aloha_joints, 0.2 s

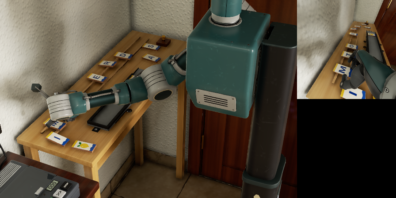R joints 39 -3 -50 62 -19 -100 144, 631 -27 40, 53 -4 -85, -7 -100 0, 27, tips 16 18 106, 16 77 108, 6 43 74, -10 40 66, -21 39 59. Torso joints 784. Base. Camera -217 1095 1082, 33 -75 -58, -92 -39 -2
[0.686, -0.052, -0.876, 1.079, -0.338, -1.753, 2.521, 0.29, 0.016, 0.018, 0.106, 0.016, 0.077, 0.108, 0.006, 0.043, 0.074, -0.010, 0.040, 0.066, -0.021, 0.039, 0.059, 0.784, 0.000, 0.000, 0.000]

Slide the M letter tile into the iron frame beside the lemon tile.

[0.712, -0.057, -0.885, 1.020, -0.292, -1.734, 2.514, 0.28, 0.016, 0.018, 0.106, 0.016, 0.076, 0.108, 0.006, 0.043, 0.074, -0.010, 0.040, 0.066, -0.021, 0.039, 0.059, 0.785, 0.000, 0.000, 0.000]
